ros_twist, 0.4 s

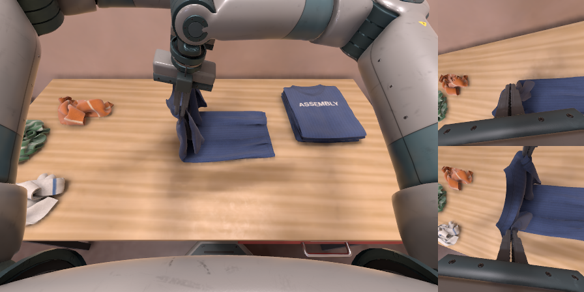R 506 113 1067, 13 27 -95, 5 -96 -27, 5. L 744 116 1054, 26 28 -92, 8 -96 -26, 3. Base. Head 0 55. Camera 129 0 1430, 57 0 -82, 0 -100 0

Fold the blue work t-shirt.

right_twist: {linear: {x: 0.007, y: 0.079, z: 0.000}, angular: {x: 0.00, y: 0.00, z: 0.00}}
right_gripper: {position: 0.006}
left_twist: {linear: {x: 0.008, y: 0.080, z: -0.001}, angular: {x: 0.00, y: 0.00, z: 0.00}}
left_gripper: {position: 0.000}
cmd_vel: {linear: {x: -0.008, y: -0.077}, angular: {z: 0.002}}
head: {pan: 0.00, tilt: 0.00}
